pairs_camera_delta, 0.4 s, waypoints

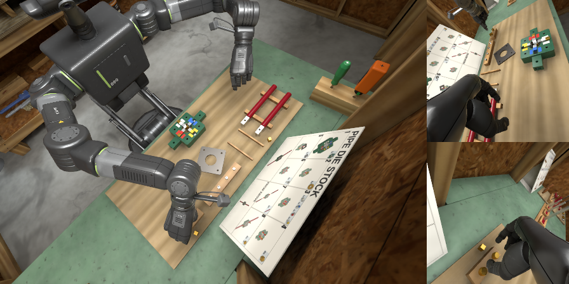R -67 259 610, 10 40 91, -31 88 -35, 22, tips 15 21 124, 15 73 125, 6 43 74, -10 40 66, -21 39 59. L 88 -228 765, 10 40 91, 17 -91 38, 21, tips 15 -22 124, 15 -73 126, 6 -43 74, -10 -40 66, -22 -39 59. Base. Camera 742, -10 -40 -91

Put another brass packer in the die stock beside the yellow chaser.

R: position x=+6 y=+19 z=-6 rotation rx=+0.0 ry=+1.8 rz=+3.5 grip=+1 thumb thumb_x=+0 thumb_y=+0 thumb_z=+0 index index_x=+0 index_y=+0 index_z=+0 middle middle_x=+0 middle_y=+0 middle_z=+0 ring ring_x=+0 ring_y=+0 ring_z=+0 little little_x=+0 little_y=+0 little_z=+0 | L: position x=+0 y=+0 z=+0 grip=-1 thumb thumb_x=+0 thumb_y=-1 thumb_z=+0 index index_x=-1 index_y=+0 index_z=+0 middle middle_x=+0 middle_y=-1 middle_z=+0 ring ring_x=+0 ring_y=+0 ring_z=+0 little little_x=+0 little_y=+0 little_z=+0 | base forward=+0 left=+0 turn_left=+0.0
